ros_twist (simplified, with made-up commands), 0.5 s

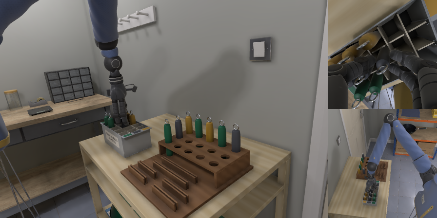R 577 -309 133, 6 6 -100, -71 -70 -8, 26, tips 0 -25 176, 15 24 178, -15 24 178. Base. Camera 67 -1084 432, 68 67 -28, 68 -73 -10

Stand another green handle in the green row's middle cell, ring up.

twist: {linear: {x: -0.001, y: -0.003, z: 0.122}, angular: {x: 0.00, y: 0.00, z: 0.00}}
gripper: {position: 0.029}
thumb: {thumb_x: 0.000, thumb_y: -0.004, thumb_z: 0.002}
index: {index_x: 0.000, index_y: 0.001, index_z: 0.002}
middle: {middle_x: 0.000, middle_y: 0.000, middle_z: 0.000}
cmd_vel: {linear: {x: 0.000, y: 0.000}, angular: {z: 0.000}}
